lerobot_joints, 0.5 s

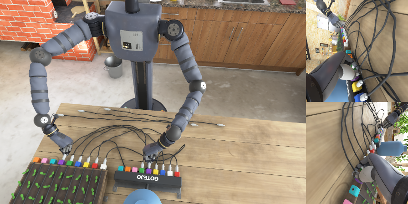R joints 85 37 -130 59 -17 30 49, 666 -278 45, 53 -10 -84, -7 98 -17, 0, tips 19 41 125, 18 57 126, 6 45 63, -10 42 56, -22 42 51. L joints 41 33 -46 72 -101 48 93, 645 182 46, 52 1 -85, -4 100 -1, 0, tips 18 -41 125, 16 -57 126, 6 -45 63, -10 -42 56, -22 -41 51. Torso joints 750. Base. Camera 971 242 990, -61 -8 -79, -14 99 1
{"right_j1.pos": 85.3, "right_j2.pos": 36.6, "right_j3.pos": -129.5, "right_j4.pos": 58.7, "right_j5.pos": -17.4, "right_j6.pos": 29.7, "right_j7.pos": 48.6, "right_grip.pos": 0, "right_thumb_x.pos": 18.7, "right_thumb_y.pos": 40.6, "right_thumb_z.pos": 124.6, "right_index_x.pos": 17.6, "right_index_y.pos": 56.5, "right_index_z.pos": 126.3, "right_middle_x.pos": 6.4, "right_middle_y.pos": 44.8, "right_middle_z.pos": 63.2, "right_ring_x.pos": -9.6, "right_ring_y.pos": 42.1, "right_ring_z.pos": 56.1, "right_little_x.pos": -21.9, "right_little_y.pos": 41.9, "right_little_z.pos": 50.8, "left_j1.pos": 40.8, "left_j2.pos": 33.0, "left_j3.pos": -45.5, "left_j4.pos": 71.6, "left_j5.pos": -101.1, "left_j6.pos": 48.4, "left_j7.pos": 92.8, "left_grip.pos": 0, "left_thumb_x.pos": 18.1, "left_thumb_y.pos": -41.2, "left_thumb_z.pos": 124.6, "left_index_x.pos": 15.8, "left_index_y.pos": -57.1, "left_index_z.pos": 126.1, "left_middle_x.pos": 6.0, "left_middle_y.pos": -45.0, "left_middle_z.pos": 63.0, "left_ring_x.pos": -9.8, "left_ring_y.pos": -42.0, "left_ring_z.pos": 56.0, "left_little_x.pos": -21.9, "left_little_y.pos": -41.2, "left_little_z.pos": 50.8, "t1.pos": 750.1, "forward.pos": 0.0, "left.pos": 0.0, "turn_left.pos": 0.0}

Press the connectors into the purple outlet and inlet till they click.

{"right_j1.pos": 82.6, "right_j2.pos": 32.9, "right_j3.pos": -127.4, "right_j4.pos": 49.7, "right_j5.pos": -16.3, "right_j6.pos": 33.9, "right_j7.pos": 47.4, "right_grip.pos": 1, "right_thumb_x.pos": 16.8, "right_thumb_y.pos": 55.2, "right_thumb_z.pos": 119.2, "right_index_x.pos": 18.7, "right_index_y.pos": 40.7, "right_index_z.pos": 120.5, "right_middle_x.pos": 6.5, "right_middle_y.pos": 44.8, "right_middle_z.pos": 63.2, "right_ring_x.pos": -9.8, "right_ring_y.pos": 41.9, "right_ring_z.pos": 56.3, "right_little_x.pos": -21.6, "right_little_y.pos": 41.9, "right_little_z.pos": 50.7, "left_j1.pos": 43.5, "left_j2.pos": 30.2, "left_j3.pos": -44.9, "left_j4.pos": 63.9, "left_j5.pos": -98.9, "left_j6.pos": 48.9, "left_j7.pos": 87.4, "left_grip.pos": 0, "left_thumb_x.pos": 16.1, "left_thumb_y.pos": -56.0, "left_thumb_z.pos": 119.0, "left_index_x.pos": 17.9, "left_index_y.pos": -42.5, "left_index_z.pos": 120.9, "left_middle_x.pos": 6.0, "left_middle_y.pos": -44.3, "left_middle_z.pos": 63.6, "left_ring_x.pos": -10.0, "left_ring_y.pos": -41.5, "left_ring_z.pos": 56.3, "left_little_x.pos": -21.3, "left_little_y.pos": -40.8, "left_little_z.pos": 51.3, "t1.pos": 750.2, "forward.pos": -0.1, "left.pos": 0.0, "turn_left.pos": 0.0}
